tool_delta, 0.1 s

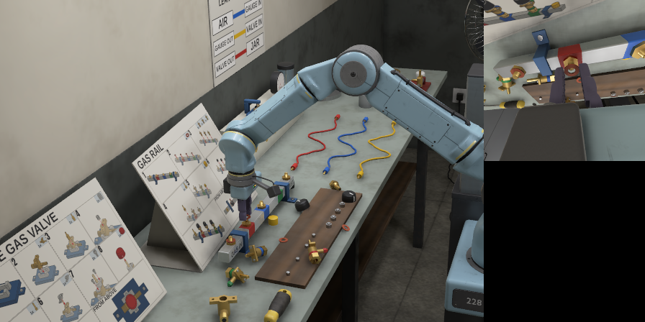R -37 845 1641, 0 100 0, 38 0 92, 21. Base. Camera 925, -2 39 92, 100 5 0

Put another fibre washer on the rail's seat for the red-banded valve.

R500500505500500500498 B500500500
